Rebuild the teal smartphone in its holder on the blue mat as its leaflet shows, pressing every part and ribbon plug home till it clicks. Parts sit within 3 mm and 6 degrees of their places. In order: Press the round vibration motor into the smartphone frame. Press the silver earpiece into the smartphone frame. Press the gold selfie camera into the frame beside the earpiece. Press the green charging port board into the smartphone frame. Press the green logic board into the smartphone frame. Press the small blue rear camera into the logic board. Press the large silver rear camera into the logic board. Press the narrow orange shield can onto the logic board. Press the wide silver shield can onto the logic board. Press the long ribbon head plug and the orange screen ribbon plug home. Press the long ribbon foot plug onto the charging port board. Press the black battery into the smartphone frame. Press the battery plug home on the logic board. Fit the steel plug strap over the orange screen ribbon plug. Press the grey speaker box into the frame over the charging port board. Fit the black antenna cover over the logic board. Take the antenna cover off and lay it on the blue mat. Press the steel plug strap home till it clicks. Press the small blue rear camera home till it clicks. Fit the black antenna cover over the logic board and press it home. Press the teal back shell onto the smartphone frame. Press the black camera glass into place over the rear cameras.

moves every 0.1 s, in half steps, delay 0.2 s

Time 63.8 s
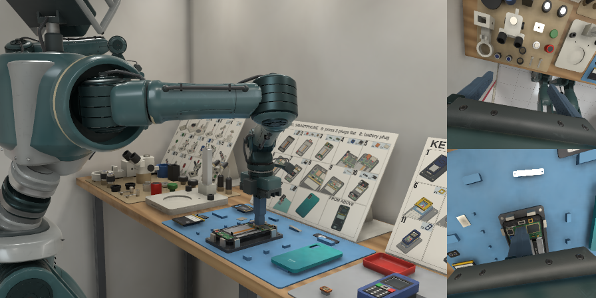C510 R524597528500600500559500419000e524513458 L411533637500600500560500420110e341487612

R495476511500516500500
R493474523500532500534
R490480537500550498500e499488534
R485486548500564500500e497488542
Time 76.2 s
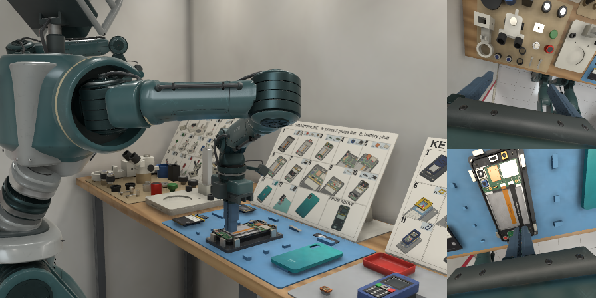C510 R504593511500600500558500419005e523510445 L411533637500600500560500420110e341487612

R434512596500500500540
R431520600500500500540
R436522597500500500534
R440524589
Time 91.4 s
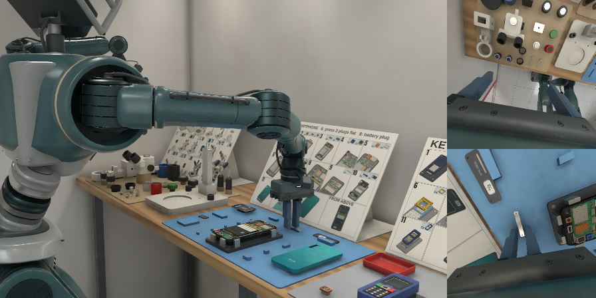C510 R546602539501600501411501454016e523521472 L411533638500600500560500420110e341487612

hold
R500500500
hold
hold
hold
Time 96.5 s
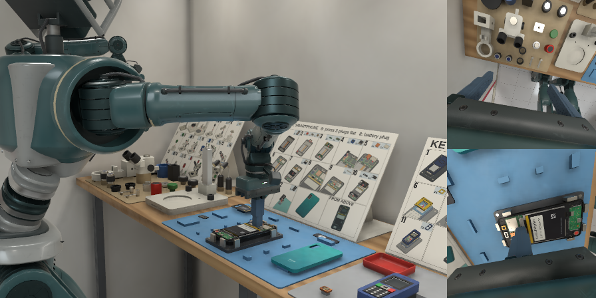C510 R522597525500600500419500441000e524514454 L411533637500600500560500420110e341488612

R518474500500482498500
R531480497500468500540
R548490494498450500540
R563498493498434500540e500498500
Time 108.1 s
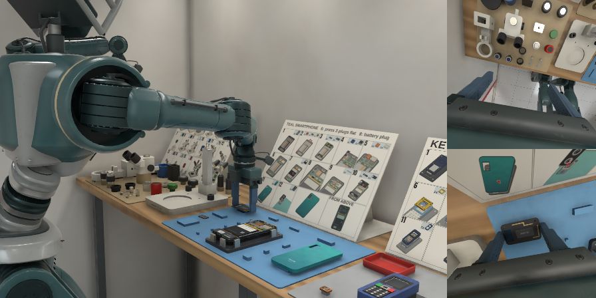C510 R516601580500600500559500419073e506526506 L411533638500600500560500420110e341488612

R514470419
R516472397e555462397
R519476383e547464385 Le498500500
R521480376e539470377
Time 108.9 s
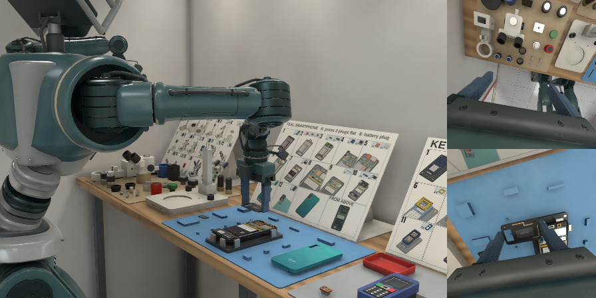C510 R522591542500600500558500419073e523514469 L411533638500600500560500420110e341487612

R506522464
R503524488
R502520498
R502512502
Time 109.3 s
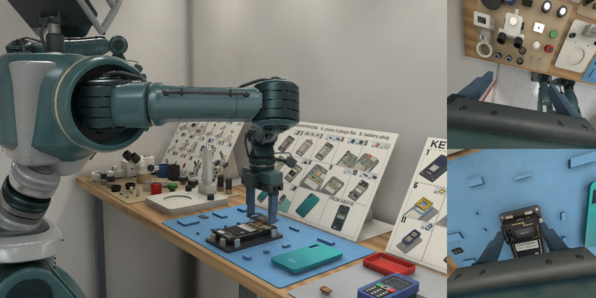C510 R525594527500600500558500419073e524516455 L411533638500600500560500420110e341487612

R500506502
hold
hold
R500500500500500500510
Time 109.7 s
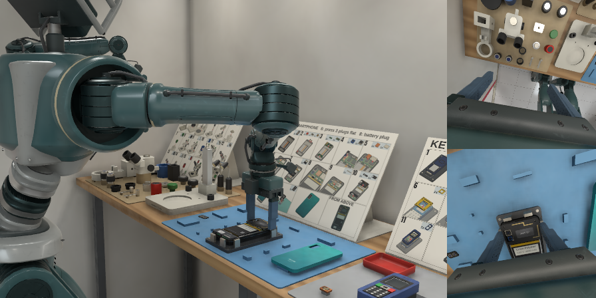C510 R525597527500600500558500419073e524516456 L411533638500600500560500420110e341487612

R500500500500500500505
hold
hold
hold
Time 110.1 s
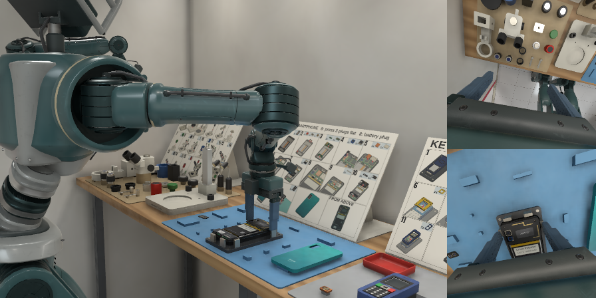C510 R525597528500600500558500419081e524516456 L411533638500600500560500420110e341487612

R500494500
R500488500
R500490500
R500494498500500500460
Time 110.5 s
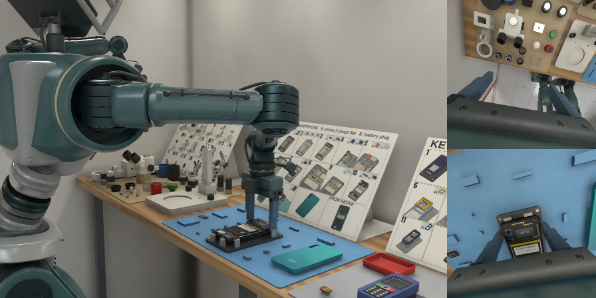C510 R525596527500600500558500419078e524516455 L411533638500600500560500420110e341487612

R500498498500500500460
R500500500500500500460
R498502500500500500467
hold
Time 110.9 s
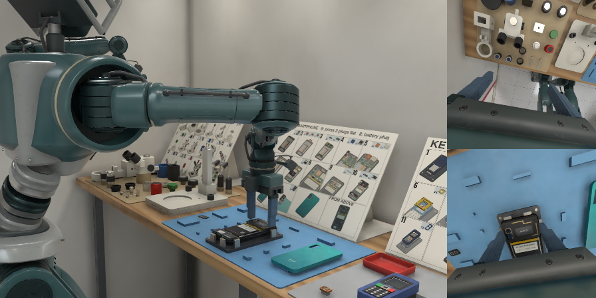C510 R525595527500600500558500419060e524516455 L411533638500600500560500420110e341487612

R500504500
R500506500
R500512500
R500518500
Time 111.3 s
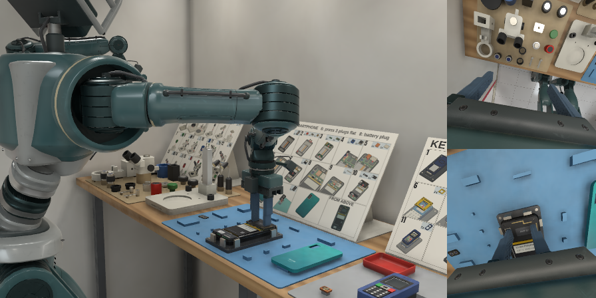C510 R525596527500600500558500419036e524516455 L411533638500600500560500420110e341487612

R500524500
R500532500
R500534500
hold
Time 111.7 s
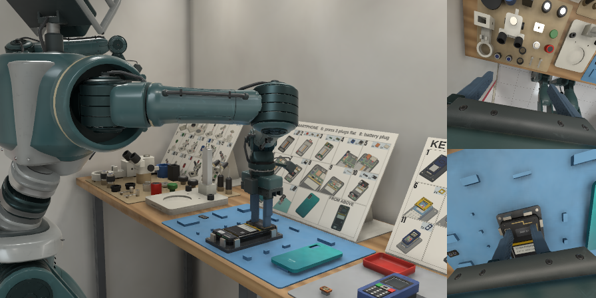C510 R525596527500600500559500419036e524516455 L411533637500600500560500420110e341487612

hold
R500516500
R502500500
R500496500
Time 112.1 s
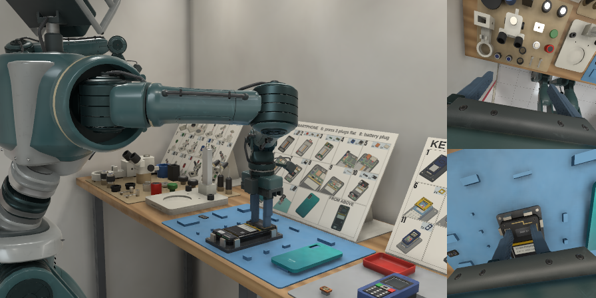C510 R525596527500600500559500419036e524516455 L411533637500600500560500420110e341488612

R500494500
R500496500
R500504500
R500514500
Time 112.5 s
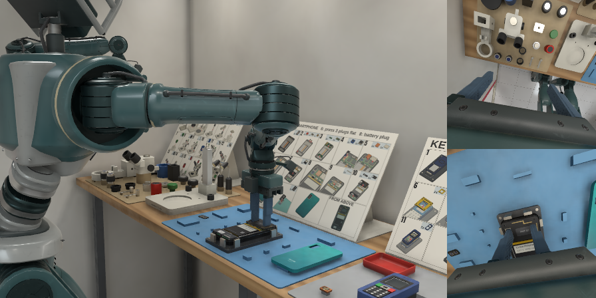C510 R525595527500600500558500419036e524516455 L411533638500600500560500420110e341487612

R500522500e501500506
R500528500e500504508
R500536500
hold
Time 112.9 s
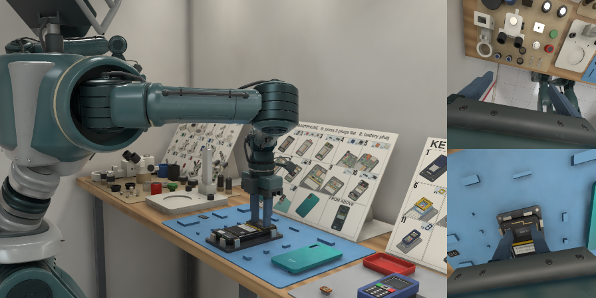C510 R525596527500600500558500419036e524516455 L411533637500600500560500420110e341488612

R500536498
hold
hold
R500526500
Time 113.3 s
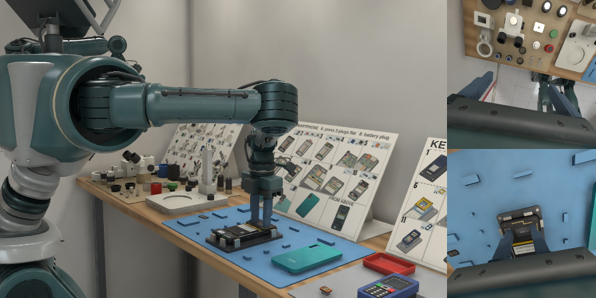C510 R525596527499600501559501419035e524516455 L411533637500600500560500420110e341488612

R500516500
R500506500
R502494500
R503486503
R505484503
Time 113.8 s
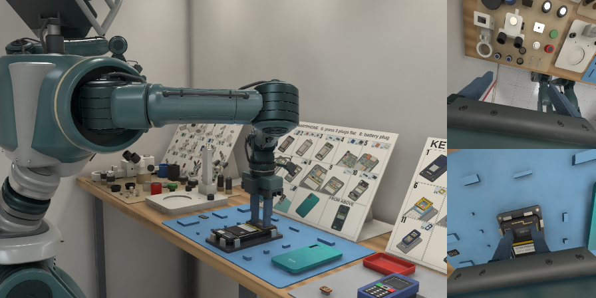C510 R525596527499600500559501419036e524515455 L411533638500600500560500420110e341488612

R505490503
hold
R500500500
hold
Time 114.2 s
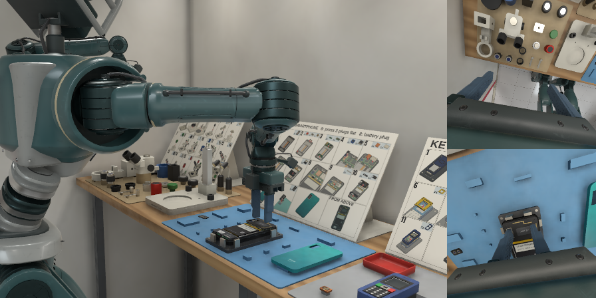C510 R526593528500600500558500419036e524515455 L411533638500600500560500420110e341488612

R500500500500500500540
R500502500500500500540
R500506498500500500540
R498508498500500500537
R498508498
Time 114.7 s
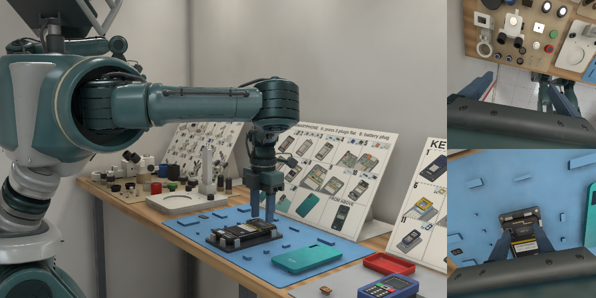C510 R526594528500600500558500419050e524514455 L411533638500600500560500420110e341488612

R496506499
R496504499
R498504500
R500506500
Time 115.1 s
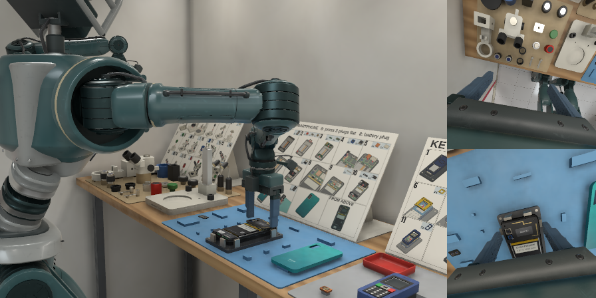C510 R525595527500600500558500419082e524515455 L411533638500600500560500420110e341488612

R500508500
R500510500
hold
hold
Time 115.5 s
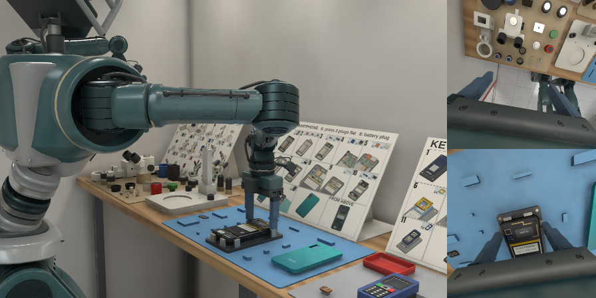C510 R525597527500600500558500419082e524516455 L411533638500600500560500420110e341488612

R500500500500500500487
hold
hold
hold
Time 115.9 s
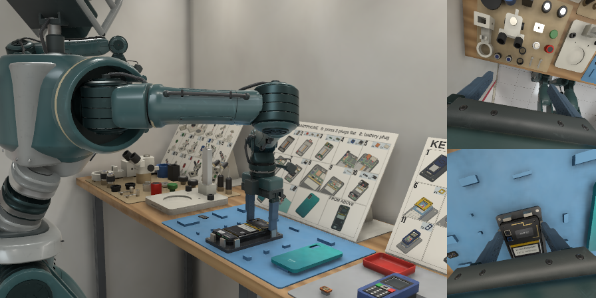C510 R525597527500600500558500419073e524516456 L411533638500600500560500420110e341488612

hold
R500496500500500500496
R500494500
R500492500
R500492500
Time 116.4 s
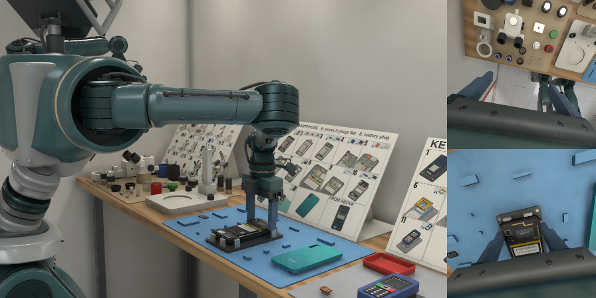C510 R525596527500600500558500419073e524516455 L411533638500600500560500420110e341488612

hold
hold
hold
R499494504
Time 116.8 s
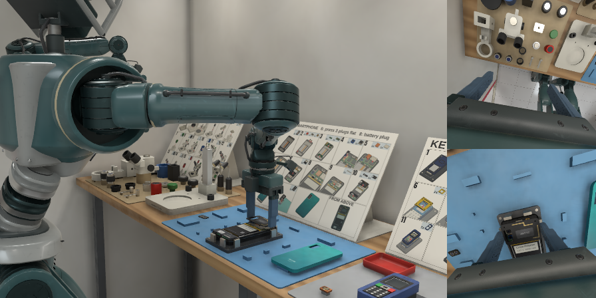C510 R525595527500600500558500419073e524515455 L411533638500600500560500420110e341488612

R497488512
R495490532
R492494554
R489500577
R485504597
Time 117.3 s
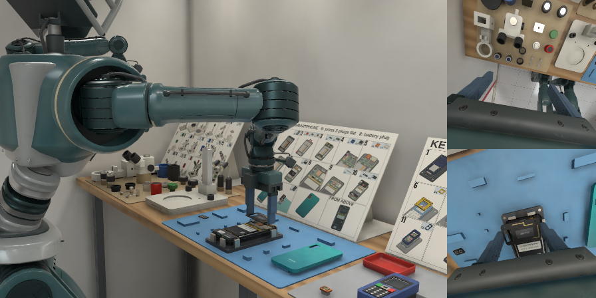C510 R524593531500600500558500419073e524515458 L411533638500600500560500420110e341488612

R482508613
R482510619500500500500
R483514615
R485516605
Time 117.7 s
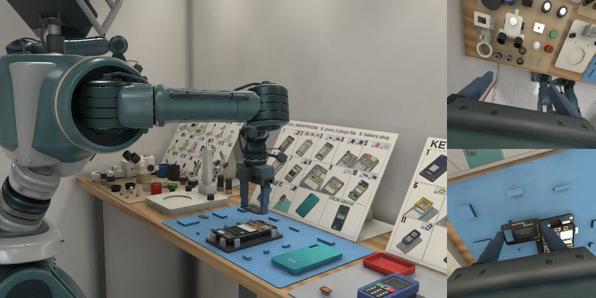C510 R520594555499600500558500419073e519519485 L411533638500600500560500420110e341488612

R488518585
R491520561
R496522538
R498522518
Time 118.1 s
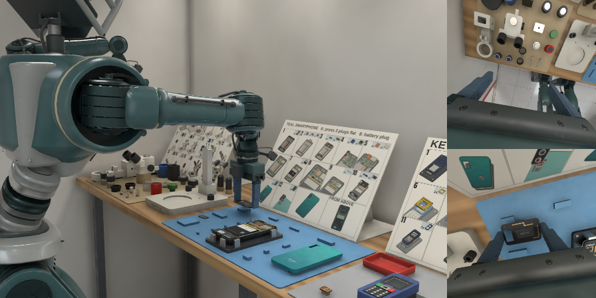C510 R517597574499600499558500419073e511523501 L411533638500600500560500420110e341488612

R501518506
R502512500500500500510
hold
hold
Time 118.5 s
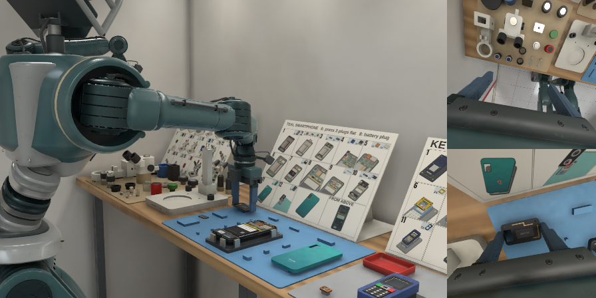C510 R516602580500600500558500419073e505527507 L411533638500600500560500420110e341488612

R500502500
R500500500
R500494500
R500488500
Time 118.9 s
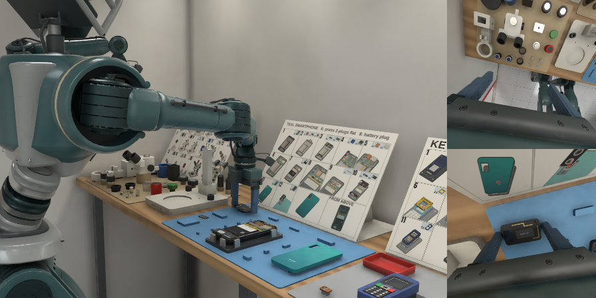C510 R516602580500600500558500419083e505527507 L411533638500600500560500420110e341488612

hold
hold
R500500500
hold
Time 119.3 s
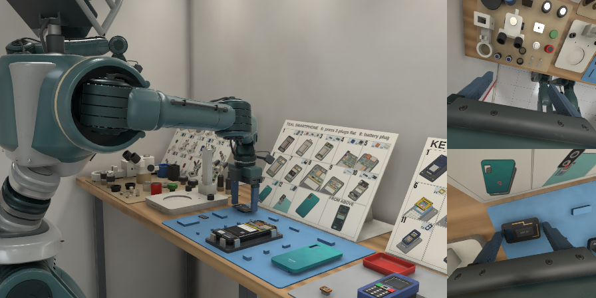C510 R516601580500600500558500419083e506527507 L411533638500600500560500420110e341488612

R500498500500500500460
R501494496500504500460
R500490490500508500460
R503486478500518500460
R504482462500532500460
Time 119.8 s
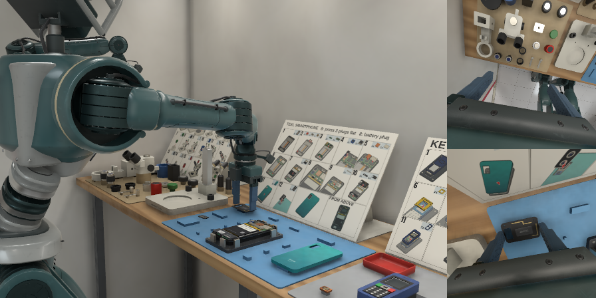C510 R516600579500600500557500418066e506526506 L411533638500600500560500420110e341488612

R505480438500550500464e543468442
R507482420500564500500
R508482406500578500500
R509484393500588500500
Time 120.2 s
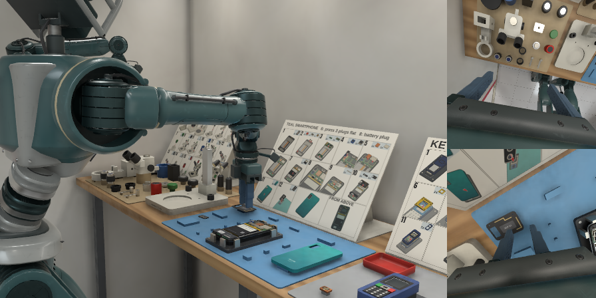C510 R518596566500600500523500403025e516519493 L411533638500600500560500420110e341488612

R510486390500592500500
R510490390500590500500
R510492398500584500500
R509496414500572502500
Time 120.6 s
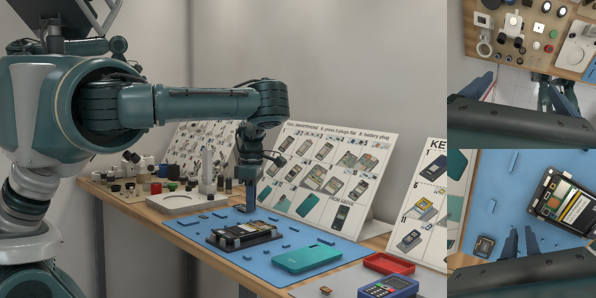C510 R520593545500600500465501406016e522515475 L411533638500600500560500420110e341488612

R506502434500556502500
R504506452498540500500e499492459
R502508472498524500500
R501510486500512500500
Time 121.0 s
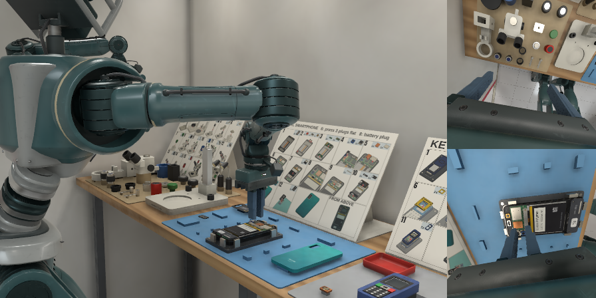C510 R522593526500600500422500437016e524513454 L411533638500600500560500420110e341488612

R501508494
hold
hold
hold
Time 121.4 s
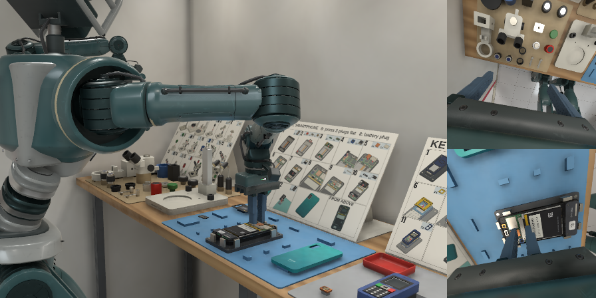C510 R522594524500600500419500441016e524513452 L411533638500600500560500420110e341488612

R495504505
R488506508
R488506508
R490508506
R495508505
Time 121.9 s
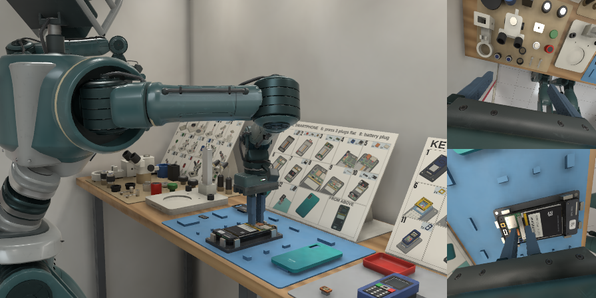C510 R521595525500600500419500441016e524513454 L411533638500600500560500420110e341488612

R498506502
R500502500500502500500
R498500498
R497500497
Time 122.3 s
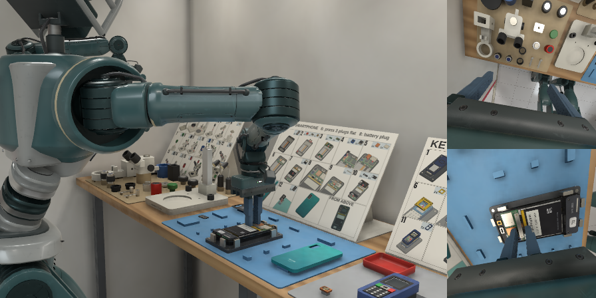C510 R519597526500600500419500441016e524514455 L411533638500600500560500420110e341488612

hold
hold
hold
R498500498
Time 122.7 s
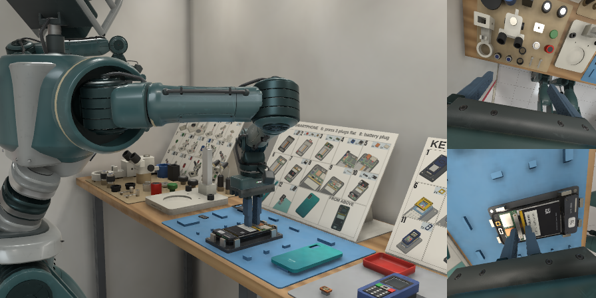C510 R519597526500600500419500442016e524514455 L411533638500600500560500420110e341488612

hold
hold
hold
hold
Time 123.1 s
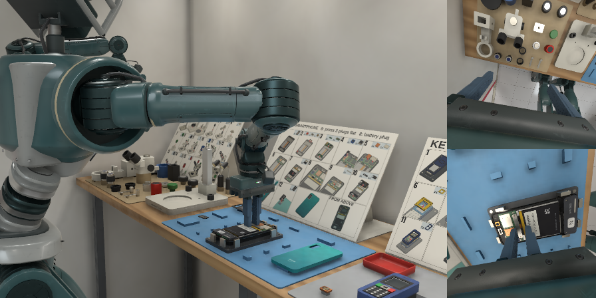C510 R519597525500600500419500442016e524514454 L411533638500600500560500420110e341488612

R502490500
R504482499500500502484
R511484496
R517492496
R515502497
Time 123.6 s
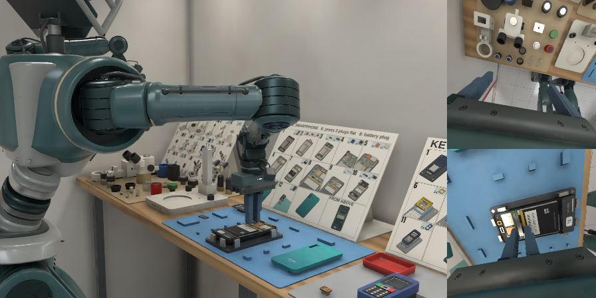C510 R520594525499600500419500442009e524513454 L411533638500600500560500420110e341488612

R509508498
R502510498
R500508500
R500508500
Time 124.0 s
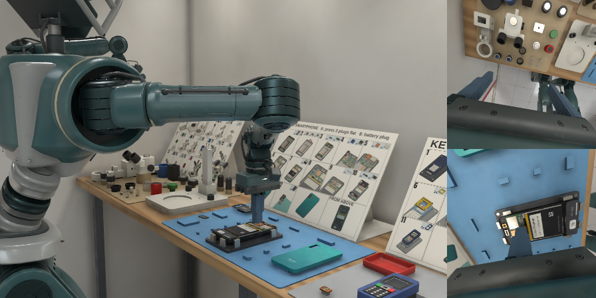C510 R522595525499600500419499442000e524514453 L411533638500600500560500420110e341488612

R500510500
R500514500
R500516500
R500524500
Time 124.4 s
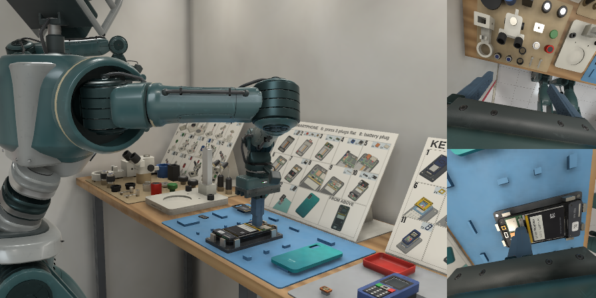C510 R522597525499600500419499442000e524515453 L411533638500600500560500420110e341488612

R500530500
R500532500
hold
hold
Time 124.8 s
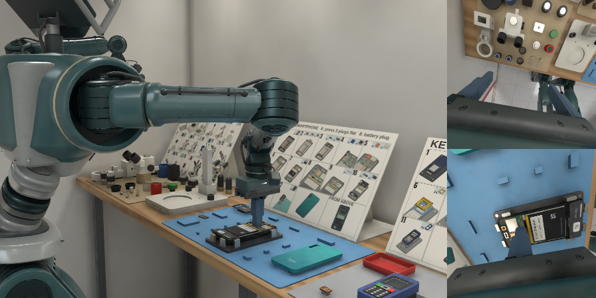C510 R522597525500600500418500442000e524515453 L411533637500600500560500420110e341488612

hold
R500506500
R500484502
R493474513
R485474521
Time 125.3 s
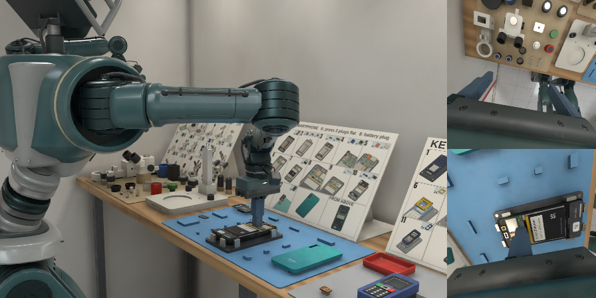C510 R522596525499600500419499442000e524515453 L412534638500600500560500420110e341488612

R484494527
R486510528
R492512517
R499506506
